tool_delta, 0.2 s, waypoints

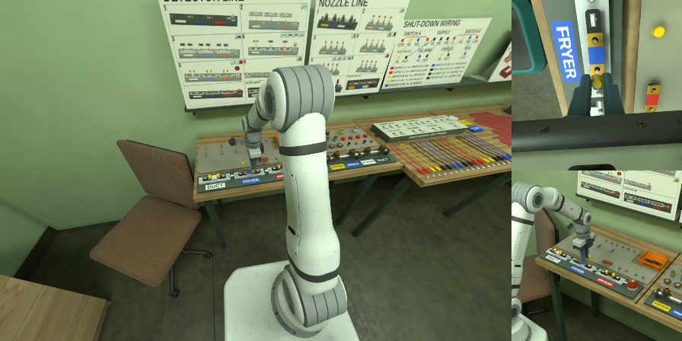R -11 564 580, 0 100 1, -20 -1 98, 13. Camera 627, 0 72 69, 100 0 0

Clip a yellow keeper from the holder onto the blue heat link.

R500500506500500500487
